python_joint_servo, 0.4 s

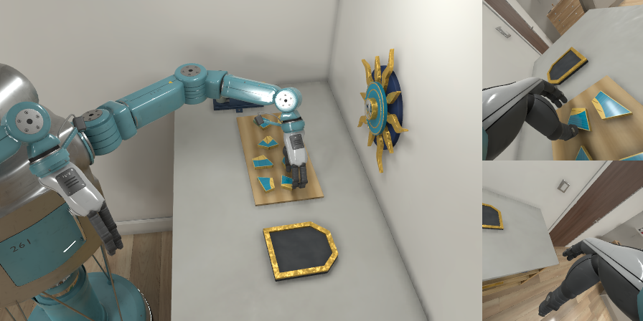R joints 148 3 -83 94 -81 97 -88, 404 66 319, 0 0 -100, 100 0 0, 96, tips 15 -12 123, 21 106 124, 4 106 125. L joints 114 95 -102 71 120 -67 -59, 427 619 50, 0 0 -100, -88 48 0, 50, tips 15 -14 124, 24 -79 125, 6 -79 125. Torso joints 210. Camera 947 -83 966, -52 49 -70, 71 71 -2
right.servo_j([2.575, 0.046, -1.448, 1.641, -1.420, 1.687, -1.529])
right.gripper.move(0.096)
right.move_thumb(0.015, -0.012, 0.123)
right.move_index(0.021, 0.106, 0.124)
right.move_middle(0.004, 0.106, 0.125)
left.servo_j([1.990, 1.661, -1.787, 1.245, 2.099, -1.175, -1.026])
left.gripper.move(0.050)
left.move_thumb(0.015, -0.014, 0.124)
left.move_index(0.024, -0.079, 0.125)
left.move_middle(0.006, -0.079, 0.125)
torso.move(0.210)

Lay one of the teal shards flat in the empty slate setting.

right.servo_j([2.569, 0.047, -1.452, 1.647, -1.423, 1.683, -1.525])
left.servo_j([1.969, 1.455, -1.864, 0.886, 2.308, -1.526, -1.632])
torso.move(0.213)
